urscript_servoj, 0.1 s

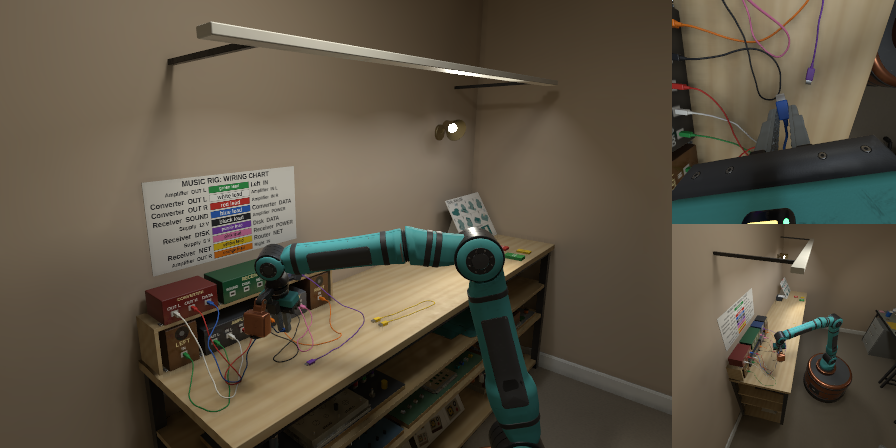R joints -26 10 89 -11 84 -74, 697 256 132, 3 -20 -98, -98 -18 1, 15. Camera -100 1122 733, 55 -80 -24, -82 -57 -1
servoj([-0.4455, 0.1706, 1.5613, -0.1936, 1.4680, -1.2854])
rq_move(221)

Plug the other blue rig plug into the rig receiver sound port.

servoj([-0.4274, 0.2174, 1.4577, -0.2522, 1.4103, -1.7428])
rq_move(255)
